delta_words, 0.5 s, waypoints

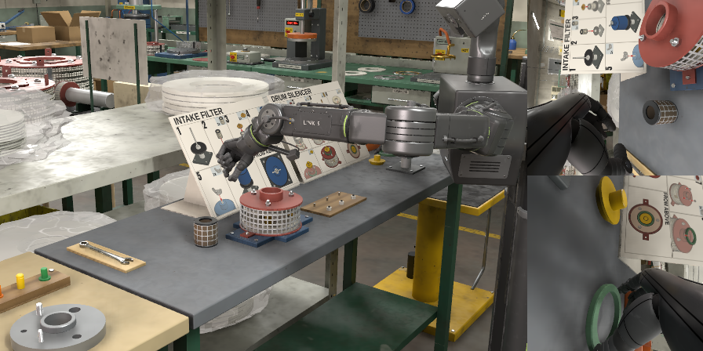R 464 604 2404, -9 81 58, -99 0 -15, 60, tips 13 -10 103, 13 87 104, 6 36 62, -8 34 56, -17 33 50. L -83 432 1453, -55 82 -18, 32 0 -95, 11, tips 15 -23 90, 15 -56 92, 6 -37 62, -8 -34 56, -18 -33 50. Base. Camera 614, 0 28 96, 100 -1 0

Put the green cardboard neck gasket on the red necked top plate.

R down 1 close 19t500506501i500493501m500500500l500500500 L tipaway 0 open 1t500500500i499499500m500500500r500500499l500500500 B500500500
